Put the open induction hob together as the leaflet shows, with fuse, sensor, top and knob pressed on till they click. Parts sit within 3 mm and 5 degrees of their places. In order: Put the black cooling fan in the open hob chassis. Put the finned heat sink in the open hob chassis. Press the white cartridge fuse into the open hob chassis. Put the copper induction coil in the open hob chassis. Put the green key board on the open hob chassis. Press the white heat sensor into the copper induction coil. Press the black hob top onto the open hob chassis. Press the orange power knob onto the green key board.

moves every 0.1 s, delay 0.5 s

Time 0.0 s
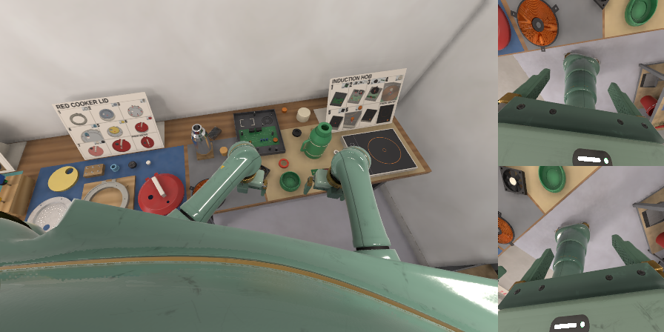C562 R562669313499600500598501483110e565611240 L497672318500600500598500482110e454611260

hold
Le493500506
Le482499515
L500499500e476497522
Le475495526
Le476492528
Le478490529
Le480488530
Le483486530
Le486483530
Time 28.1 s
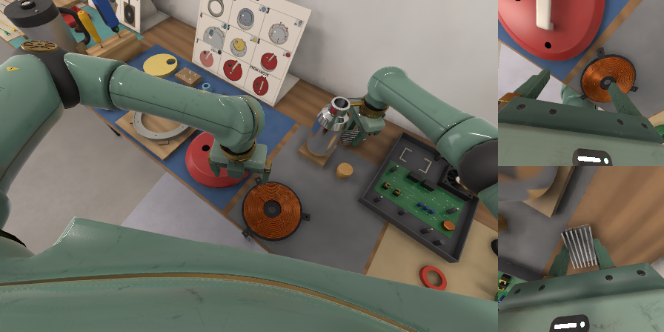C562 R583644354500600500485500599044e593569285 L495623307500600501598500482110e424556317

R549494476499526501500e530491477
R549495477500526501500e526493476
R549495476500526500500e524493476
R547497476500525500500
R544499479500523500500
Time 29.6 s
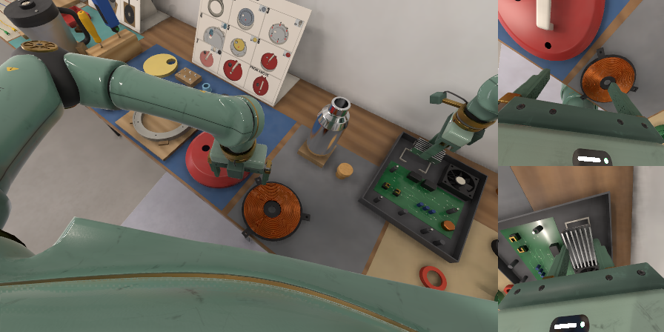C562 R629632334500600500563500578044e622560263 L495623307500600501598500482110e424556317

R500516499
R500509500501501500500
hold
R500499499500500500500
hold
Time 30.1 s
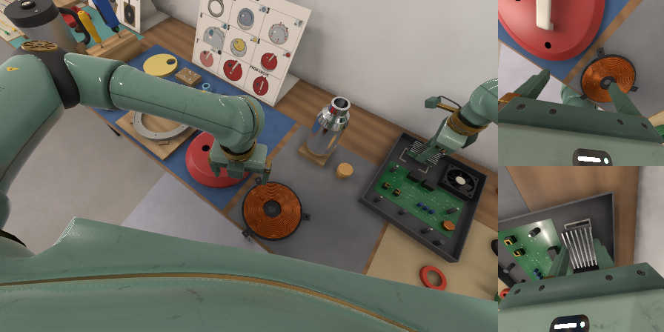C562 R629637334500600500563500578044e621562264 L495623307500600501598500482110e424556317

hold
R500501500
R500503499
R500503499
R500503499
R500504500
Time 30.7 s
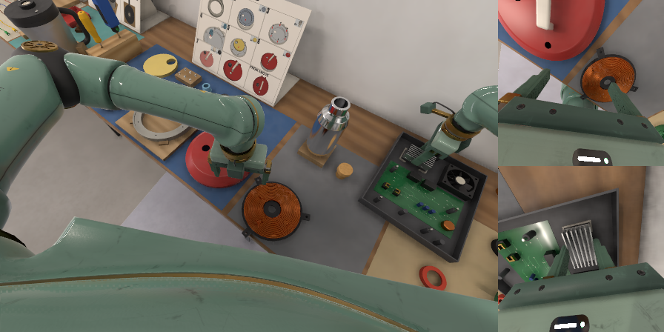C562 R629640334500600500563500577044e620564265 L495623307500600501598500482110e424556317

R499504500
hold
hold
hold
R500500500500500500514
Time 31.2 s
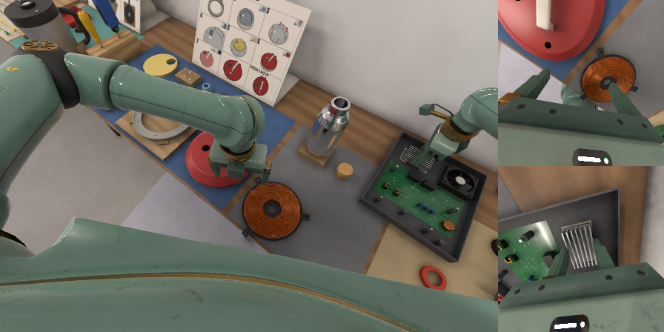C562 R629642334500600500563500577044e619565265 L495623307500600501598500482110e424556317

R499500500500500500512
R499499500
hold
hold
hold
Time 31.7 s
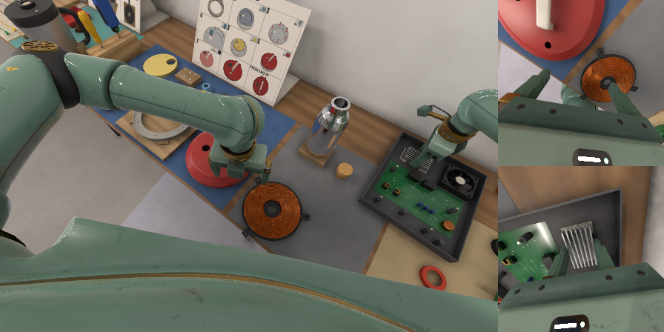C562 R629643334500600500563500577047e618565265 L495623307500600501598500482110e424556317

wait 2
R500486500
R500472500500499500500
R500464500500495500500
R500463500500489500500
R500474499500476500500
R500486499500463501500
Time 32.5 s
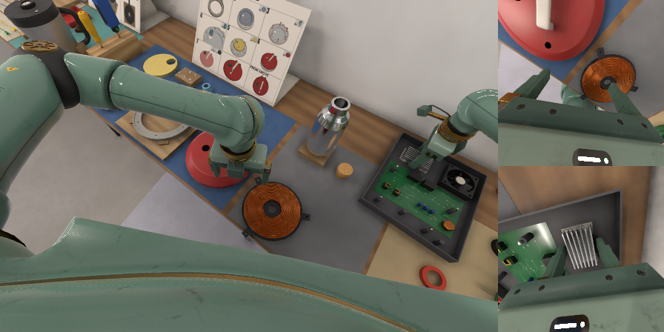C562 R629642334500600500563500577056e618565265 L495623307500600501598500482110e424556317

R500491499499458501500
R500492500499458500500e501496501
R499493500500465500500e501496501
R499495500500474500500e501498500
R500497500500485500500
